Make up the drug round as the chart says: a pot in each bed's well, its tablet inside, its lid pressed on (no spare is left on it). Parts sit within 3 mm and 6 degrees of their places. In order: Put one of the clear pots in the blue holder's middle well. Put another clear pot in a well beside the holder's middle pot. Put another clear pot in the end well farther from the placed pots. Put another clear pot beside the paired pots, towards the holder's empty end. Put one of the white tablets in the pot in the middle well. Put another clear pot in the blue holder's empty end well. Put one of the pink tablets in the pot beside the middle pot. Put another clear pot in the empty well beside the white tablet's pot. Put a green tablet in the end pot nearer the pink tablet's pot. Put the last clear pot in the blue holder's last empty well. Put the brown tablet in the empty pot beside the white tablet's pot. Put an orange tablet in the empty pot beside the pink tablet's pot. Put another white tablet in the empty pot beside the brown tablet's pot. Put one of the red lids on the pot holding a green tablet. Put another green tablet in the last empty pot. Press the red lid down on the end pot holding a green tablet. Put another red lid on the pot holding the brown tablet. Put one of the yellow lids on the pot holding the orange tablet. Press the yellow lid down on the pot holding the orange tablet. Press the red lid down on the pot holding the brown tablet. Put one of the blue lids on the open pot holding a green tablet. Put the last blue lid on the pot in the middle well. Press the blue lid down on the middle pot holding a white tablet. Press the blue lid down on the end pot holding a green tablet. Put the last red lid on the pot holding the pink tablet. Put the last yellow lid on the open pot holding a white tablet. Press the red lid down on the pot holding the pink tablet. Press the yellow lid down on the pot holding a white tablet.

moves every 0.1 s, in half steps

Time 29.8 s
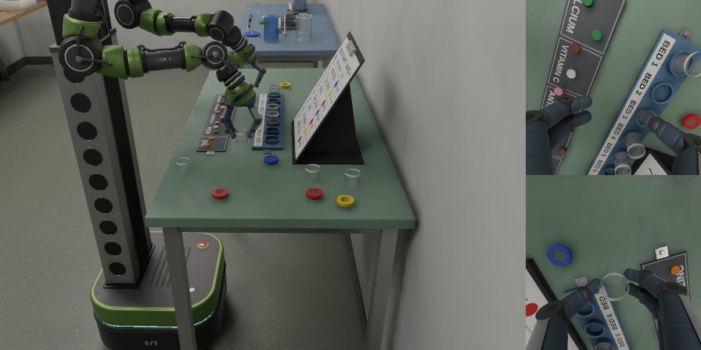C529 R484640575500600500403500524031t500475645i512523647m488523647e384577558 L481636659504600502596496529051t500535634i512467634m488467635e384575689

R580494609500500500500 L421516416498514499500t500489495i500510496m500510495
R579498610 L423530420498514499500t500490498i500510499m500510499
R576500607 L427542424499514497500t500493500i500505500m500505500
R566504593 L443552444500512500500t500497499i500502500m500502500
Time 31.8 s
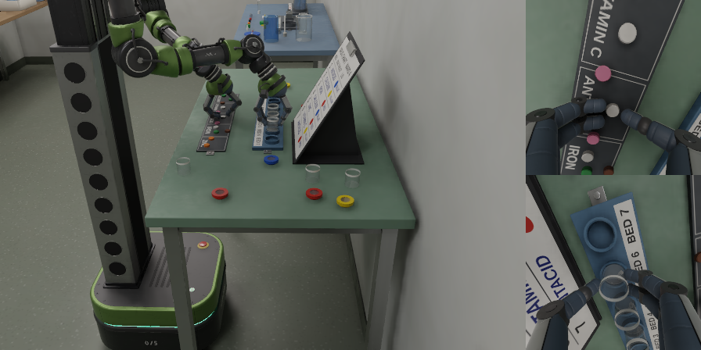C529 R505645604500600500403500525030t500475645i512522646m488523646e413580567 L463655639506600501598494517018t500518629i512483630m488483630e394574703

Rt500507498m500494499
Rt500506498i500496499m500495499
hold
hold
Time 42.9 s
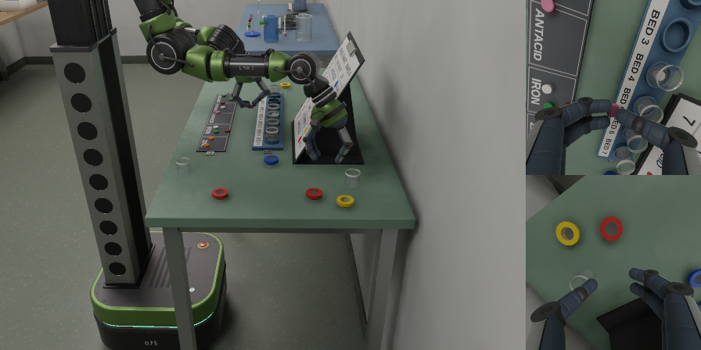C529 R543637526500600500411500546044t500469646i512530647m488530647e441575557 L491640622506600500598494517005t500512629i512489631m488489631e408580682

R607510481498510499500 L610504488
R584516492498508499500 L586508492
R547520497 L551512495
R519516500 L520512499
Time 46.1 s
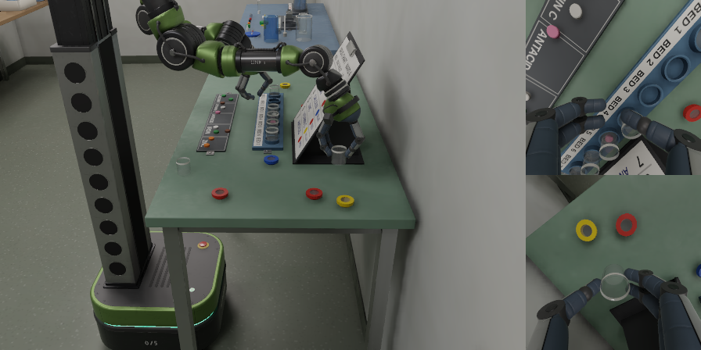C529 R545631525501600500412501547029t500477645i512523646m488523646e448572555 L490639645505600503583494555017t500518630i512483631m488483631e403580683

R381468537501494503500 L440500592500458500500
R384480554501494503500 L441500591500456500500
R394490572501494503500 L440500590500456500500
R404496586500494500500 L440500590502458501500
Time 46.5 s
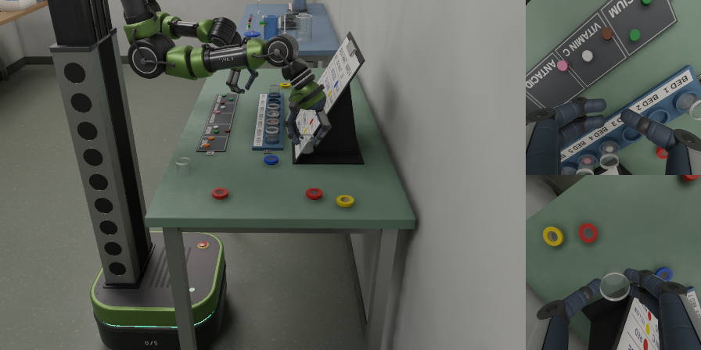C529 R525628535500600500410500544029t500477645i512523646m488523646e427579561 L479639661504600503566495575017t500518630i512483631m488483631e392577688

R416500596500494500500 L439502591502458501500
R427500605502494501500 L441504591502458501500
R439500613502494501500 L441508591502458501500
R448500617502494501500 L442512589502458501500
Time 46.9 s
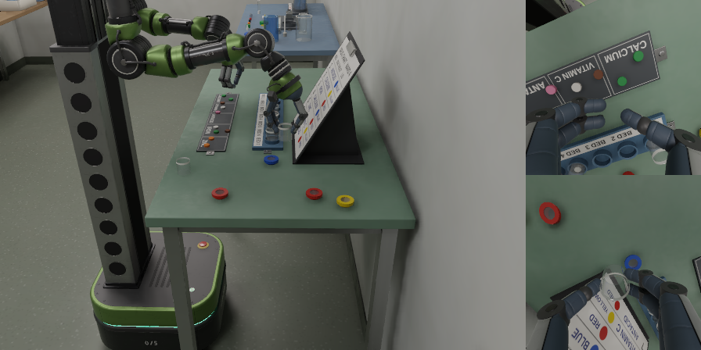C529 R513628554501600500408501540029t500477645i512523646m488523646e412580565 L469640678503600504544495590018t500518630i512483631m488483631e380573688

R458500620500494500500 L442522586503458499500
R466500623502494501500 L445532581503458499500
R472500625502494501500 L454544563502462501500
R478500626502494501500 L469552544500468500500
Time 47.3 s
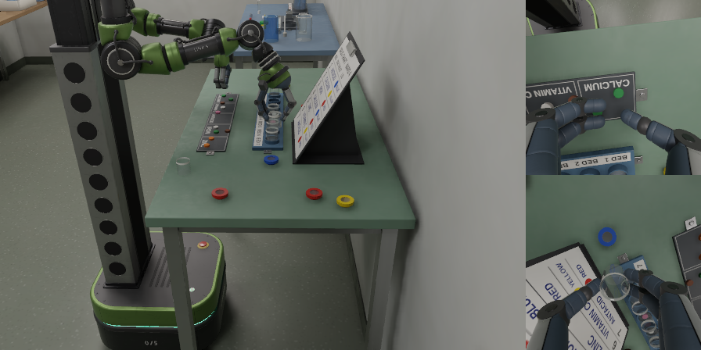C529 R507628576500600500407500537029t500477645i512523646m488523646e406580564 L460647691501600505521495598018t500518630i512483631m488483631e372571680

R482500627502494501500 L483544522500480500500
R488500628502494501500 L493530510
R490500629502494501500
R493498629502494501500
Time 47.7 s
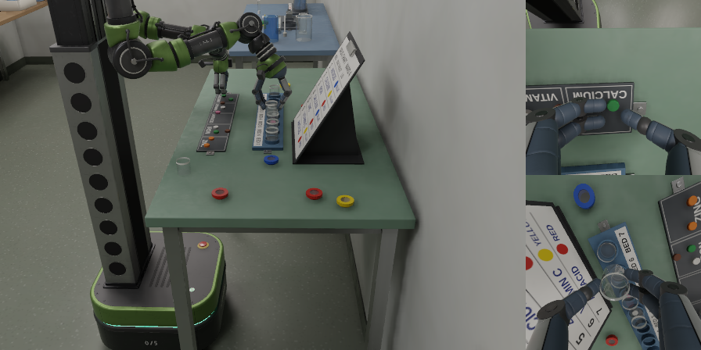C529 R505628599500600500406500533029t500477645i512523646m488523646e411581565 L458652693501600505514495599018t500518630i512483631m488483631e373571677

R496498628502494501500 L500500500
R498498628500494500500
R500500629500494500500
R503502628502494501500
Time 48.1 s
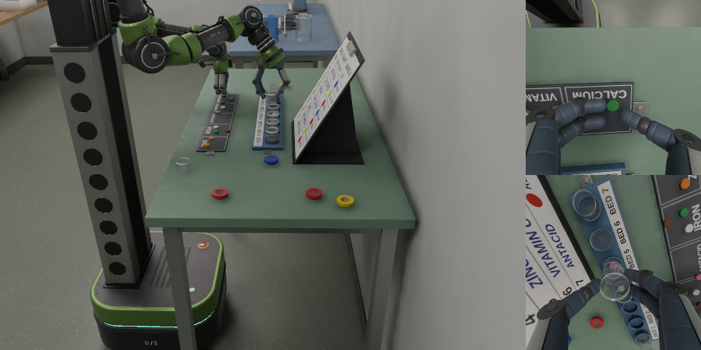C529 R505628622500600499405500530029t500477645i512523646m488523646e420580572 L459652693501600505514495599018t500518630i512483631m488483631e373571678

R506506628503494499500
R507512626503494499500
R507526621
R507540611500494500500
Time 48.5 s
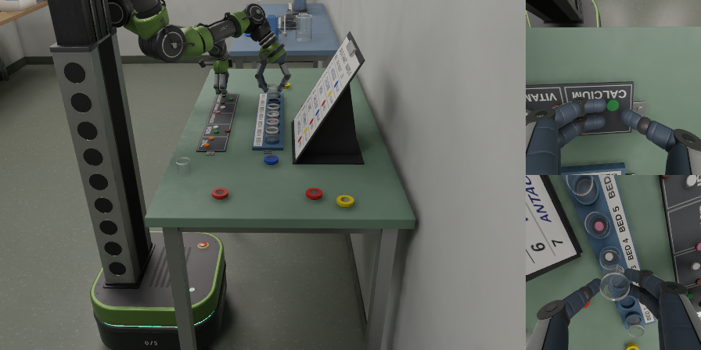C529 R506631645500600500404500527029t500477645i512523646m488523646e429576585 L459652693501600505514495599018t500518630i512483631m488483631e373571678

R504554581
R502558552502496501500
R500548522503498499500
R500530507
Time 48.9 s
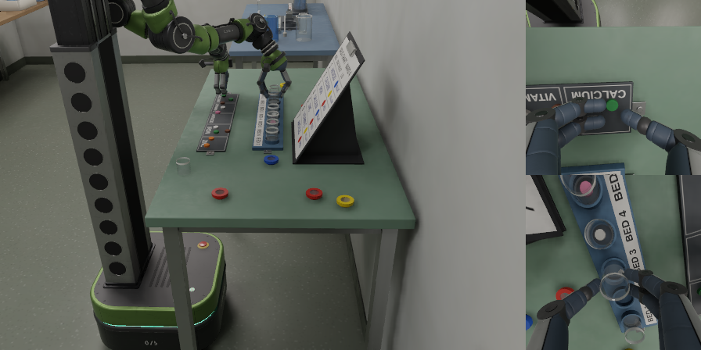C529 R507641654500600500403500525029t500477645i512523646m488523646e434573593 L459652694501600505514495599018t500518630i512483631m488483631e373571678

hold
hold
R497500498
hold
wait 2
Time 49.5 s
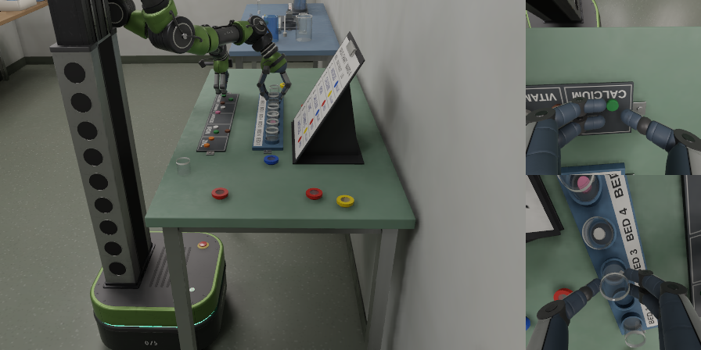C529 R507642654500600500403500525029t500477645i512523646m488523646e434573594 L459652694501600505514495599018t500518630i512483631m488483631e373571677

hold
R498498496 L498498496
R499498494
hold
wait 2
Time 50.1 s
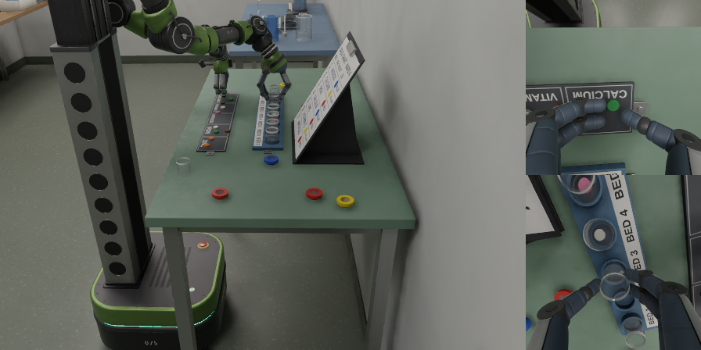C529 R507642654500600500403500525029t500477645i512523646m488523646e434573593 L459652693501600505514495599018t500518630i512483631m488483631e373571678

R498510496 L498512499
R498520496 L498522499503498499500
R498524496 L498522499
R498518499 L498514499
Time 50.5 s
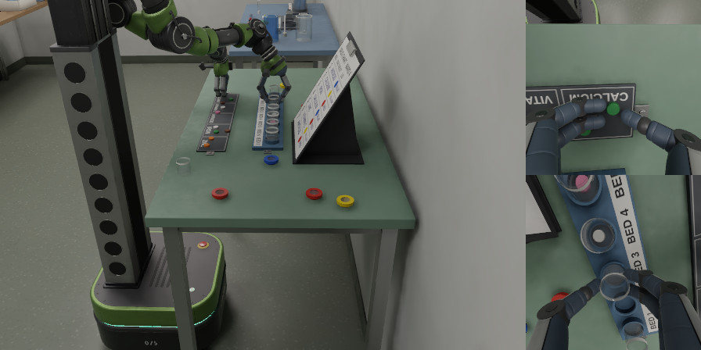C529 R507645654500600500403500525029t500477645i512523646m488523646e435573593 L459655693501600506514494599018t500518630i512483631m488483631e374572678

hold
R498504496 L497502498
hold
hold
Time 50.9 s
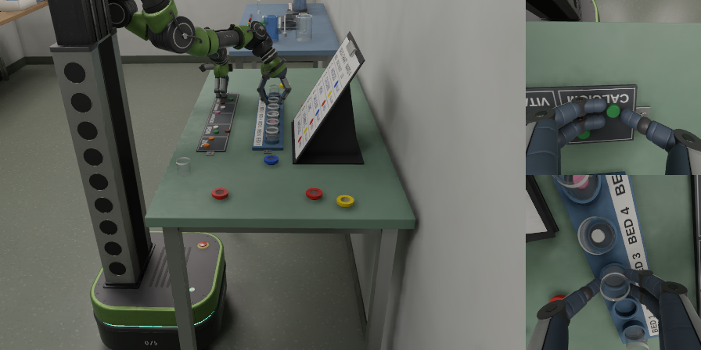C529 R507646653500600500403500525029t500477645i512523646m488523646e435573593 L459656693501600506514494599018t500518630i512483631m488483631e375572678

hold
R498500499t500505499i500494499m500495499 L498500499t500495500i500505500m500505500
Rt500502500i500498500m500498500
Rt500499500i500501500m500501500 Lt500494500i500505500m500505500
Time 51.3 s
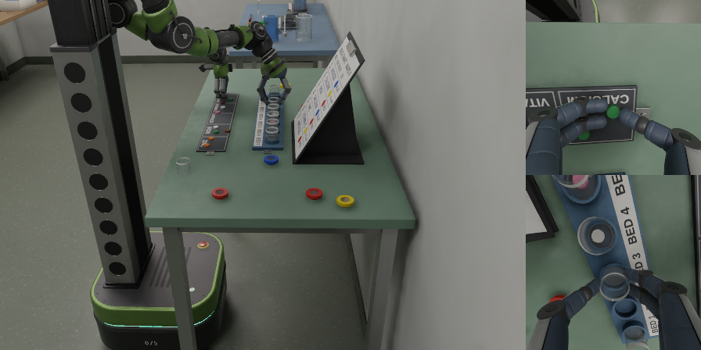C529 R507646653500600500403500525030t500477645i512523647m488523646e435573594 L458656693501600506514494599011t500514630i512486631m488486631e375572678

R498494496t500498500i500502500m500502500 Lt500494500i500505500m500505500
R494468491500502500500t500497500i500504500m500503500 Lt500499500i500505500m500501500
R485442479500508500500t500496500i500504500m500504500 Lt500498498i500502498m500502498
R468442446500520500500t500495500i500504500m500505500 Lt500497497i500502497m500503497
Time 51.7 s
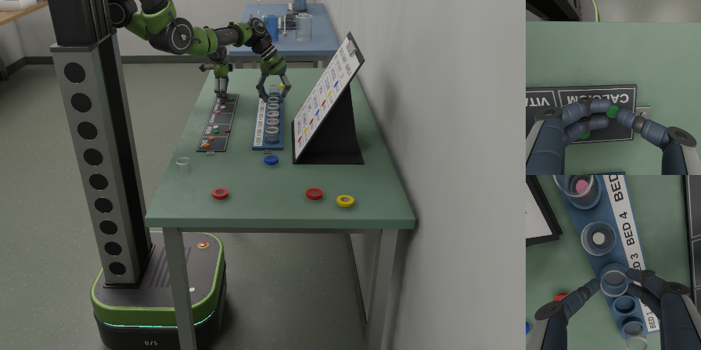C529 R506642652500600500403500526037t500473645i512527647m488526646e433574592 L459656693501600506514494599006t500512630i512489632m488488631e375572678

R448460414500530500500m500503500 Lt500496497i500502497m500504497
R435482391500536500500i500502500m500502500 Li500502499m500503499
R432490384500538500500t500499500 Li500503499
R430496383499540502500 Lt500496498
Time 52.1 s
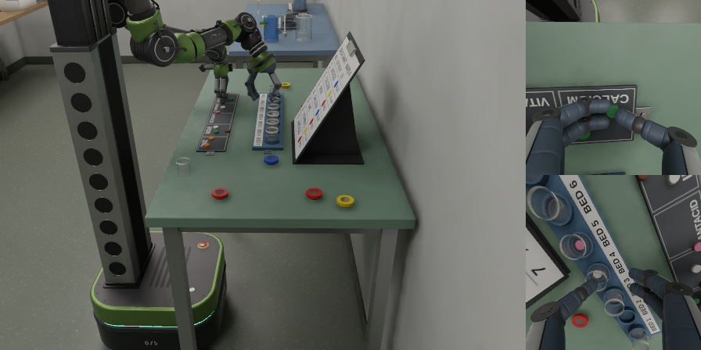C529 R496637635500600501411500545043t500470645i512530647m488530646e423579579 L459656693501600506514494599005t500511629i512488630m488488631e375572678

R432498384499540502500 L498498499i500504498m500504498
R432500384497540501500 L498484499500502500500
R432500384498540499500 L500466496500506500500
R432500384500540500500 L507444478500516500500
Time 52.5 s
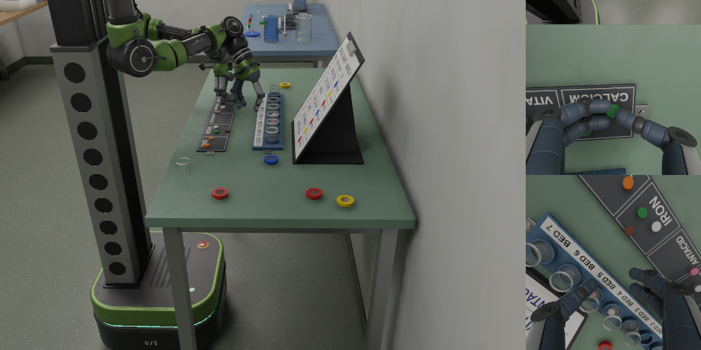C529 R484636615500600500424500565043t500469645i512530647m488530646e410581565 L459653693501600506515494599005t500511629i512489630m488489631e374571678

R432500384499538502500 L518430457500524500500
R432500384499538502500 L531432427500532500500
R432500387497538501500 L539446406500536500500
R433500386498540499500 L546464392500538500500
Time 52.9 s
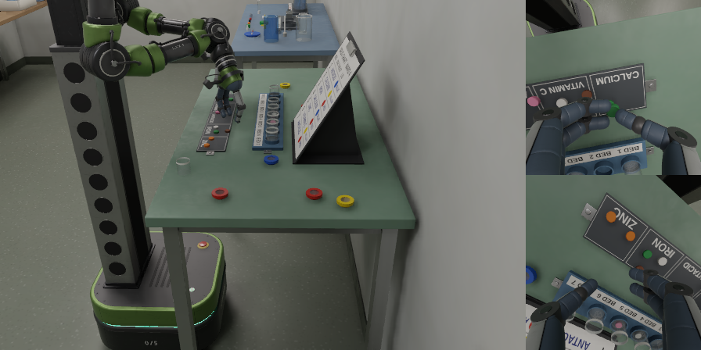C529 R472636594500600501442500582043t500469645i512530647m488530646e396579553 L463642682502600506532493595005t500511629i512489630m488489630e376572687

R433500386499540502500 L551478385500538500500
R433500386499540502500 L550490382499538502500
R432500387499538502500 L551496381499538502500
R432500387498538499500 L549498379497538501500
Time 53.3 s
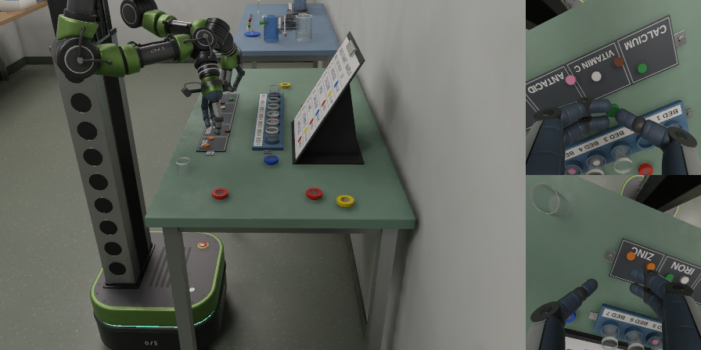C529 R461636574500600501464499593043t500469645i512530647m488530646e380574548 L472639662503600506553493584005t500511629i512489630m488489630e390576691

R431502386498538499500 L551498381497538501500
R432504384498540499500 L550498382497538501500
R433508390499538502500 L550500382498538499500
R444514406498534499500 L550500382498540499500
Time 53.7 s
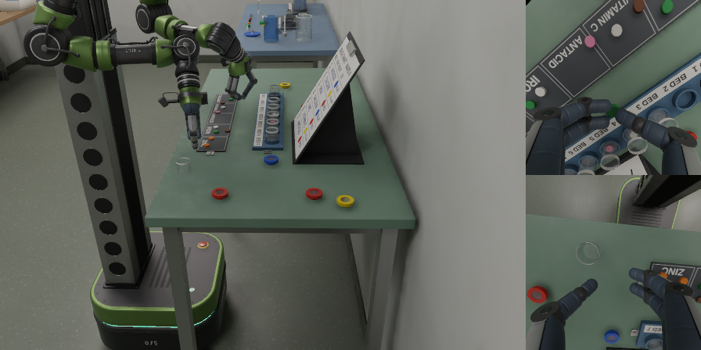C529 R449637553500600501487499599043t500469645i512530647m488530646e362567557 L481639640504600505572494570005t500511629i512489630m488489630e404580684

R456522429497528501500 L549500384498540499500
R473522457 L552498383499538502500
R489520481 L552498383499538502500
R497512493 L553500382500538500500
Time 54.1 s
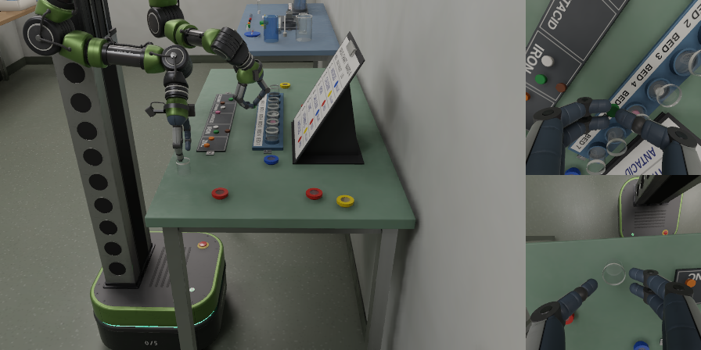C529 R443641544500600500500500600043t500469645i512530647m488530646e359566570 L491639619505600504586494551005t500511629i512489630m488489630e416580673

L550500382498538499500
L550500382498538499500
L547502387497538501500
L541504403498534499500
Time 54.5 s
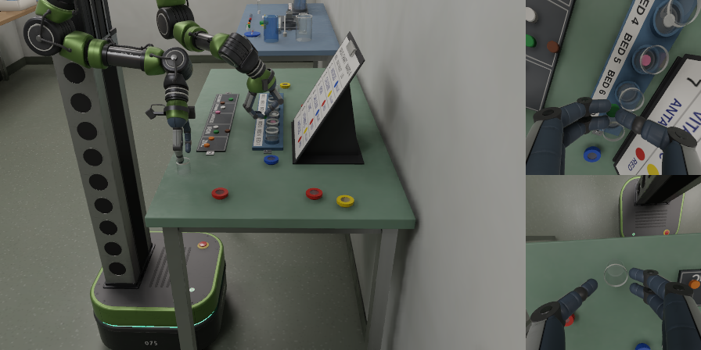C529 R443642543500600500499500600043t500469645i512530647m488530646e359566570 L500640598505600503596494529005t500511629i512489630m488489630e427578659

L532508421498526499500
L519510453498516499500
R499498502 L509512479
L501510498
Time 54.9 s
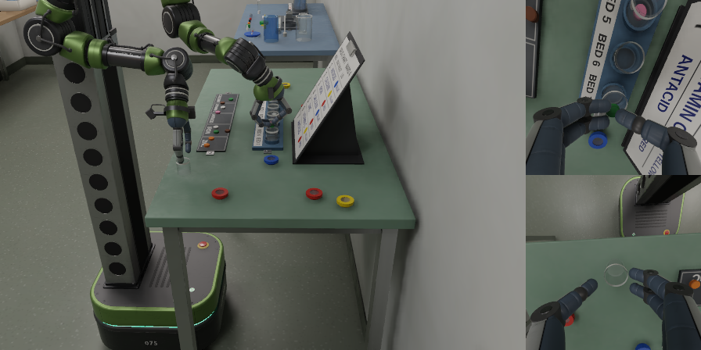C529 R443642543500600500499500600043t500469645i512530647m488530646e359566570 L504642587506600502598494517005t500511629i512489630m488489630e432576651

hold
hold
hold
hold
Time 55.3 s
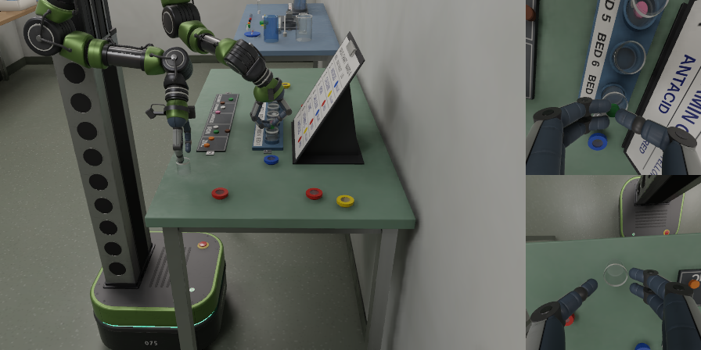C529 R443641543500600500499500600043t500469645i512530647m488530646e359566570 L504642587506600501598494517005t500511629i512489630m488489630e432576651

hold
hold
R500500504 L498498503
hold
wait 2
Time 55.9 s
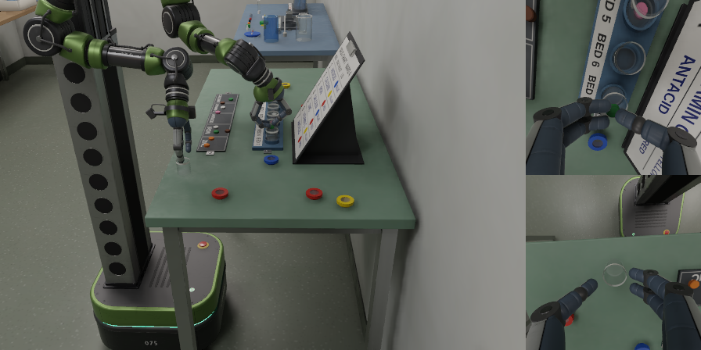C529 R443642544500600500499500600043t500469645i512530647m488530646e359566569 L504642587506600501598494517005t500511629i512489630m488489630e432576652

R497508505 L500504504
R494516506501500498500 L500508507
R494528506 L500508507
R496534502
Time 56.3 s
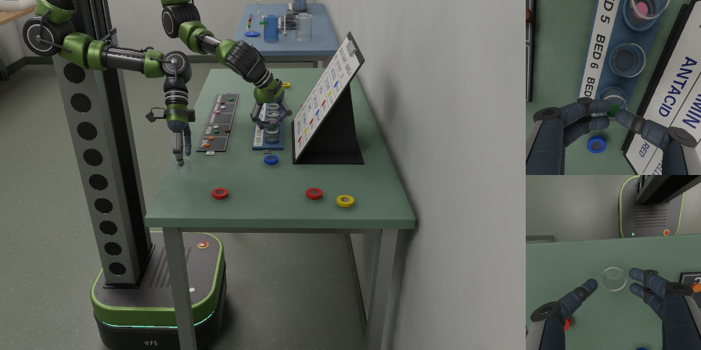C529 R442645544500600500500500600043t500469645i512530647m488530646e359566569 L505644588506600501598494517005t500511629i512489630m488489630e432576652

R499530502
R499522502
R499512502
hold
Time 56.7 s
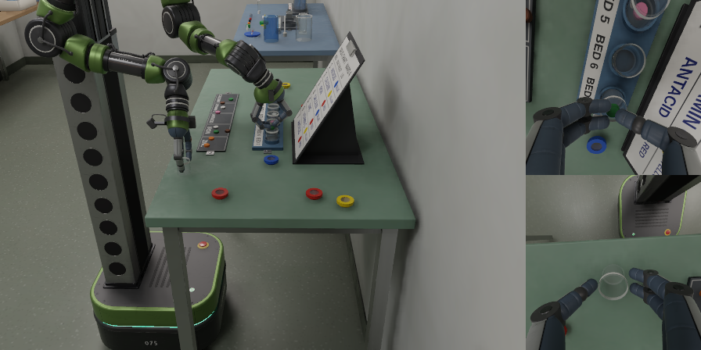C529 R442649544500600500499500600043t500469645i512530647m488530646e360566569 L505644588506600501598494517005t500511629i512489630m488489630e432576652

hold
hold
Rt500504500i500495500m500496500 L499500502t500496498i500502499m500502499
R499500502t500505500i500494500m500495500 Lt500499500i500501500m500501500
Lt500501500i500499500m500499500
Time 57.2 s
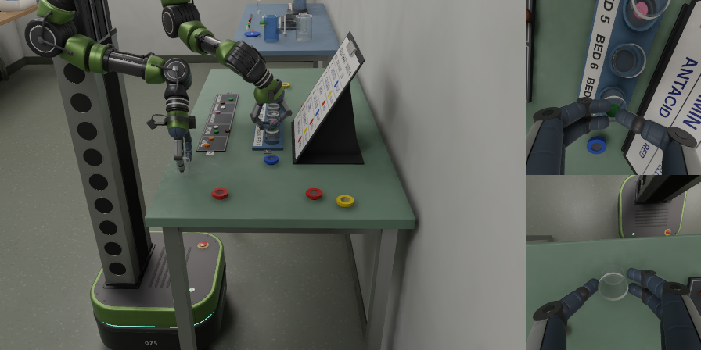C529 R442649544500600500499500600036t500473645i512526647m488526646e360566569 L505644588506600501598494517005t500511629i512489630m488489631e432576652

Rt500505500i500494500m500495500 L497498505t500503500i500498500m500498500
Rt500505500i500494500m500495500 L485486526t500504500i500496500m500496500
Rt500499500i500499500m500495500 L472476551t500506500i500495500m500495500
Rt500502500i500498499m500499500 L459474578498500499500
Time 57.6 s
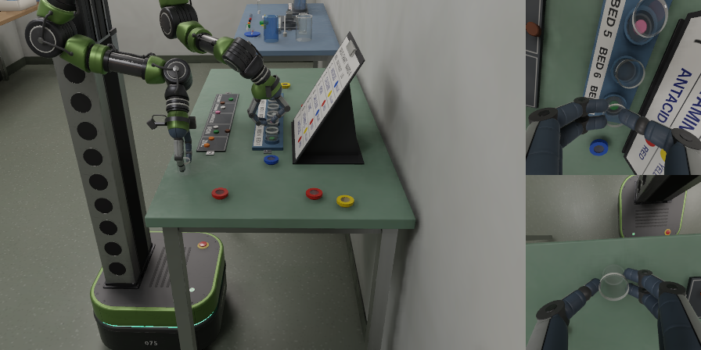C529 R443649544500600500499500600032t500474646i512523647m488523647e361566569 L502641593506600501598494517014t500516629i512485630m488485631e429577656

R498494503t500505498i500495498m500498499 L447482597
R500464507500494500500t500509497i500494498m500496498 L442490608
R505430515500486500500t500507498i500495499m500496499 L440494611
R518408538500478500500 L441498610
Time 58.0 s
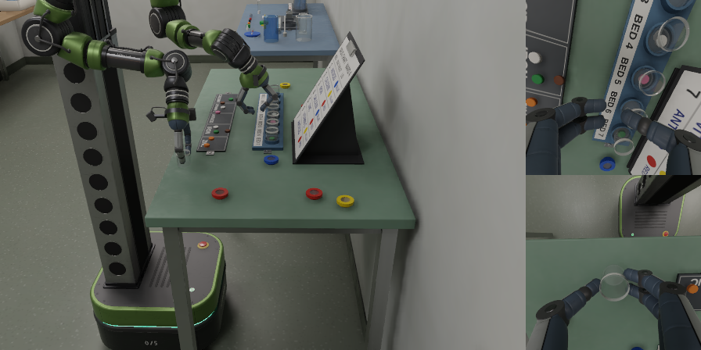C529 R443642546500600500494500600030t500476645i512523647m488523646e359565568 L492639612506600500598494517017t500518629i512483630m488483631e416580672

R531408563500472500500i500494499 L441500610
R546428587500468500500t500507498i500493498m500495498 L441500610
R554450604500466500500m500494498 L442500608
R559470615500466500500t500508498i500492498 L442500608
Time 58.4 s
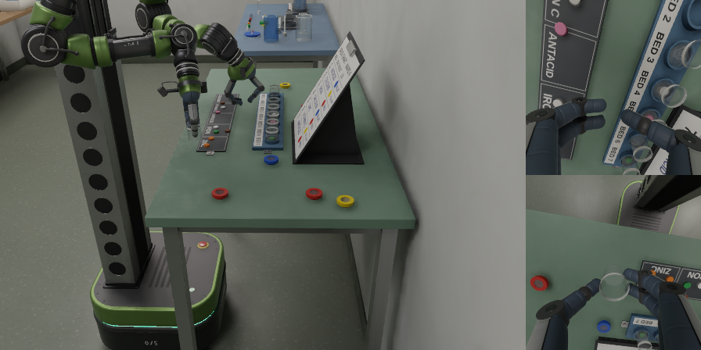C529 R451630561501600500475500597029t500476645i512522647m488523646e364567550 L481639631506600500598494517017t500518629i512483630m488483631e402579688

R559482619502466501500 L442502608
R560492620501466503500 L441502610
R560496620501466503500 L440504611
R560498620500466500500 L440506611
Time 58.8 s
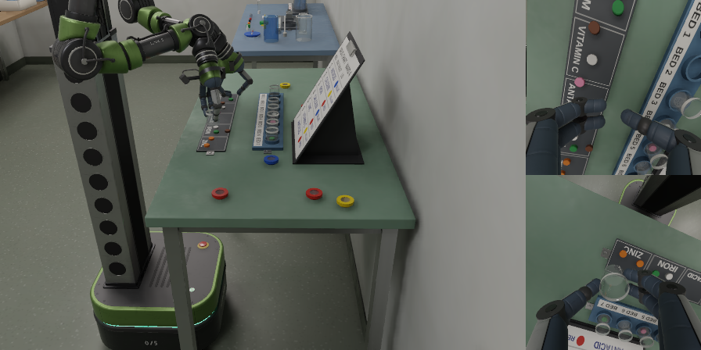C529 R462628583500600499455500589029t500476645i512522647m488523646e384575546 L471640651506600500598494517017t500518629i512483630m488483631e385573698

R560500617503466499500 L442512608
R560500617503466499500 L443524603
R560500617502466501500 L447534597
R560498617500466500500 L458546573
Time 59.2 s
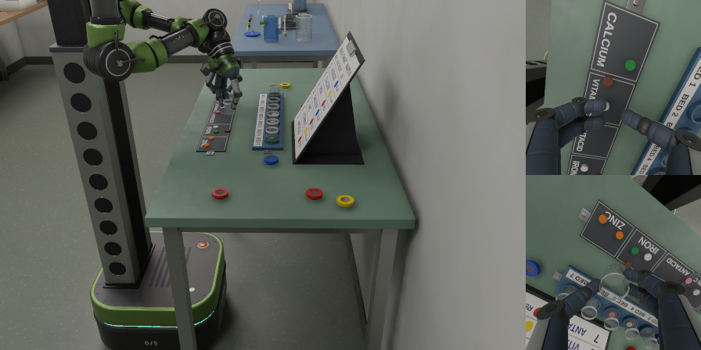C529 R473628604500600499438500578029t500476645i512522647m488523646e400579555 L461645670506600500598494517017t500518629i512483630m488483631e365564695

R561498616500466500500 L473552549
R561498616503466499500 L488544523
R563500617503466499500 L495530511
R562500618503466499500 L499514502
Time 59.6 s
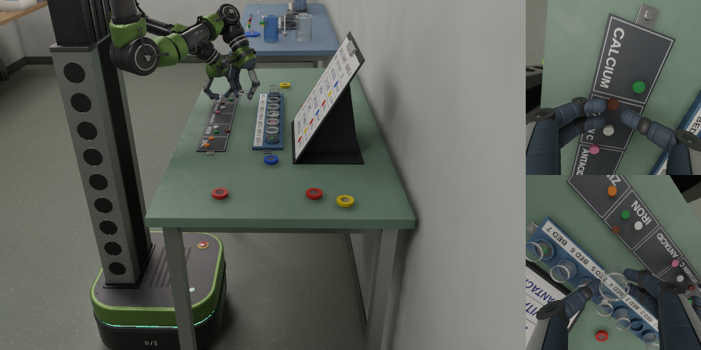C529 R484628625500600500423500563029t500476645i512522647m488523646e414580569 L459652674506600501598494517017t500518629i512483630m488483631e360563686

R563500617501466498500
R560498617501466498500
R559500615501466498500
R559504615500466500500
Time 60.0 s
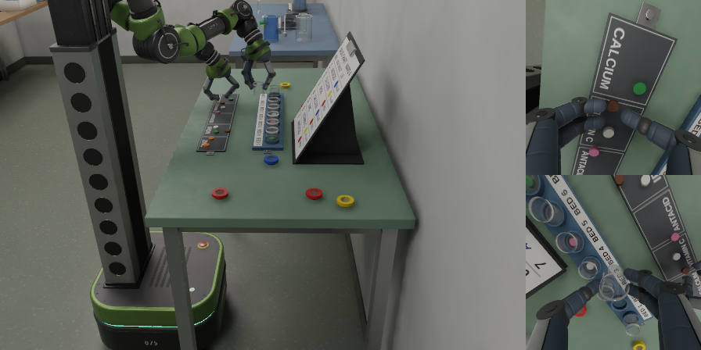C529 R495628646500600499411500546029t500476645i512522647m488523646e425577584 L459652674506600501598494517017t500518629i512483630m488483631e360563686

R559512615502466501500
R557526611503466499500
R552540603503468499500
R539556575501472498500
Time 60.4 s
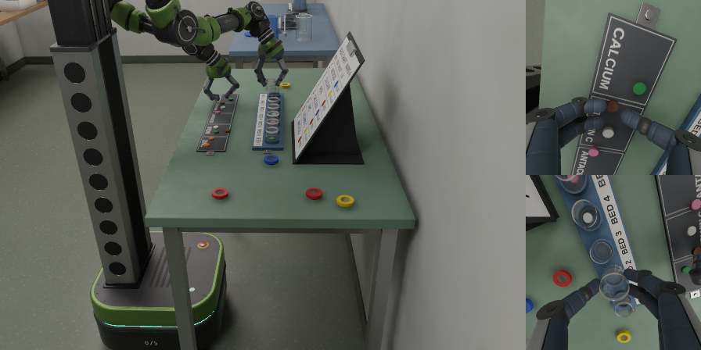C529 R506634666499600499404500526029t500476645i512522647m488523646e436570600 L459652674506600501598494517017t500518629i512483630m488483631e360563686

R525560550501476498500
R510550521
R501532506
R498516496503498499500
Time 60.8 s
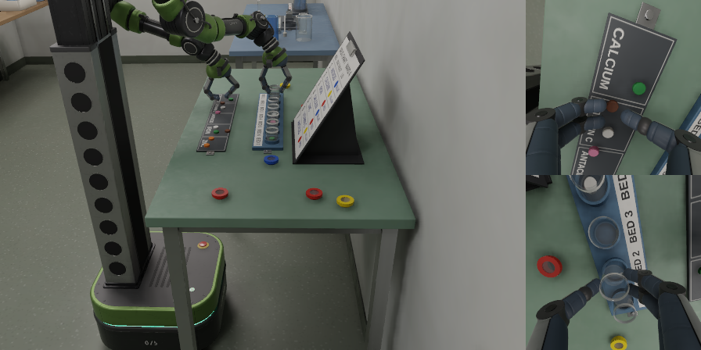C529 R508642670500600499402500518029t500476645i512522647m488523646e441565607 L459652674506600501598494517017t500518629i512483630m488483631e360563686

hold
R499500497
hold
hold
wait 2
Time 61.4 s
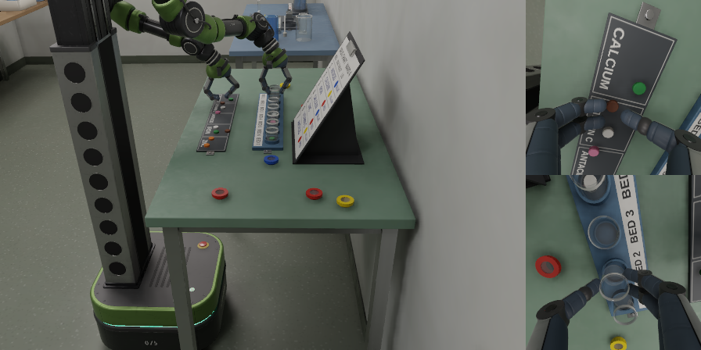C529 R508642670500600500402500518029t500476645i512522647m488523646e441565606 L459652674506600501598494517017t500518629i512483630m488483631e360563686

R497498493 L499498494
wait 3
R498498499
hold
L498502499
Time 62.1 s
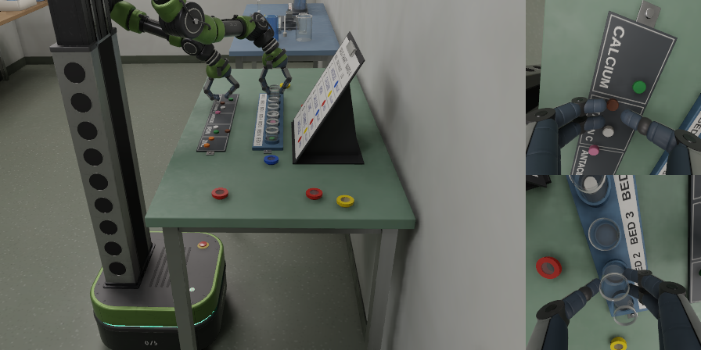C529 R508642670500600500402500518029t500476645i512522647m488523646e441565606 L459652674506600501598494517017t500518629i512483630m488483631e361563686

R496502500 L498512499
R493504500 L498520499
R493510500 L498520499502498501500
R496516500 L498514499
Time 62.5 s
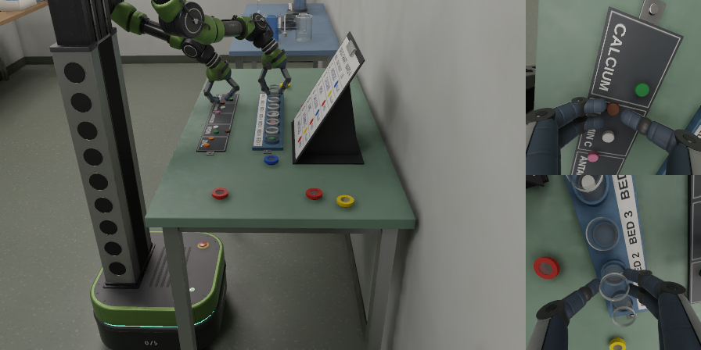C529 R507643670500600500402500518029t500476645i512522647m488523646e440565606 L459655674506600501598494517017t500518629i512483630m488483631e362564686

R498518499
R498514499
R498508499
hold
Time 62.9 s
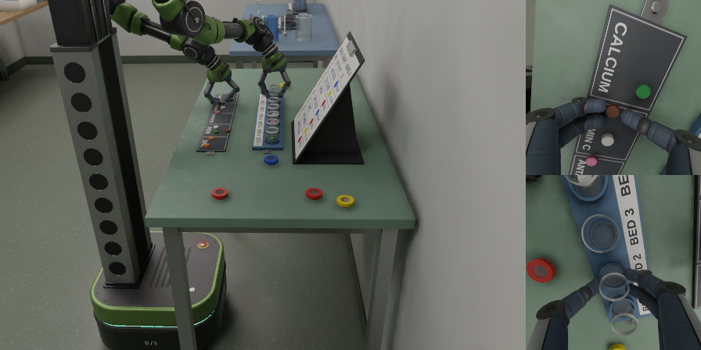C529 R507646670500600500402500518029t500476645i512522647m488523646e441565607 L459656674506600501598494518017t500518629i512483630m488483631e362564687

hold
hold
Rt500505500i500495499m500497500
Rt500493503i500508502m500507502
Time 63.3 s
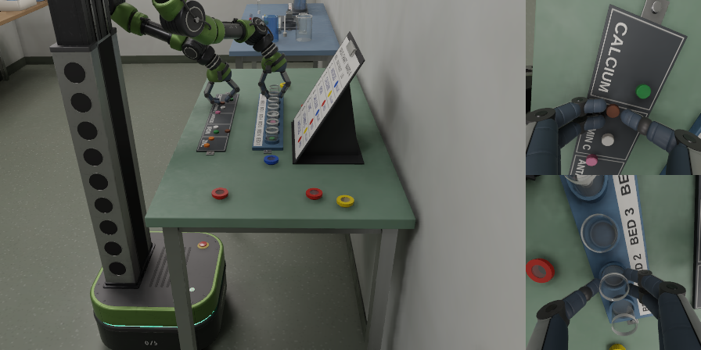C529 R507646670500600500402500518030t500476646i512522647m488523646e441565607 L459656674506600501598494518017t500518629i512483630m488483631e362564687

Rt500472505i500530504m500526505
Rt500461503i500543502m500543502
Rt500459498i500537499m500541499
Ri500522496m500528495
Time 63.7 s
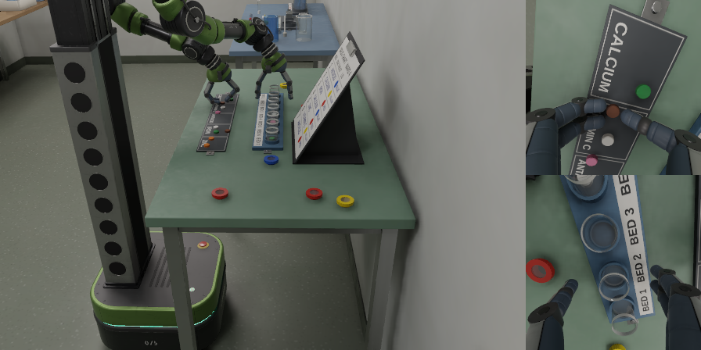C529 R507646670500600500402500518113t500434649i512564650m488566650e441565607 L459656674506600501598494518017t500518629i512483630m488483631e362564687

Rt500485496i500514496
hold
hold
R492468490t500508500i500492500m500492500 L499502497t500496500i500505500m500505500
